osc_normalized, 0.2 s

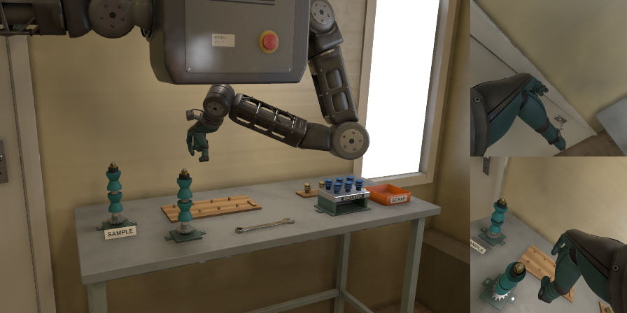R 222 0 228, 9 0 -100, 99 8 9, 32, tips 15 14 108, 16 80 109, 6 43 72, -10 41 64. L 456 444 598, 0 0 -100, -100 0 0, 96, tips 15 12 123, 21 -106 124, 4 -106 125, -13 -107 122. Base. Camera -863 361 509, 89 -40 -23, -41 -91 1

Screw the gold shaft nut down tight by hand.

[0.102, -0.220, 0.008, 0.000, 0.000, 0.000, 0.33, 0.000, 0.000, 0.000, 0.000, 0.000, 0.000, 0.005, 0.001, 0.008, 0.000, 0.000, 0.000, 0.000, 0.000, 0.000, 0.000, 0.000, 0.000, -1.00, 0.000, 0.000, 0.000, 0.000, 0.000, 0.000, 0.000, 0.000, 0.000, 0.000, 0.000, 0.000, 0.000, 0.000, 0.000]
